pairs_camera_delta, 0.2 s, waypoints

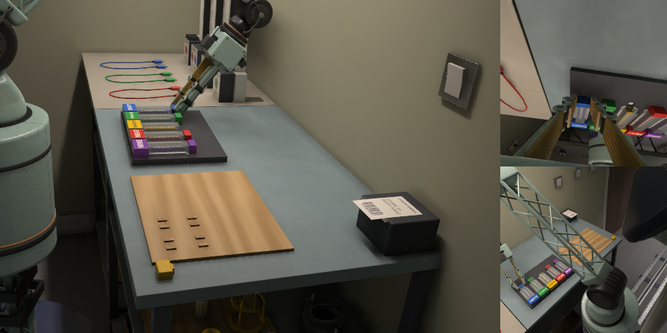R -202 -186 1627, -63 76 17, 28 43 -86, 34. Base. Camera 1438, 9 -91 -41

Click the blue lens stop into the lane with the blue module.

position x=+2 y=+3 z=-1 rotation rx=-0.4 ry=-0.2 rz=+0.1 grip=-34 | base forward=+0 left=+0 turn_left=+0.0
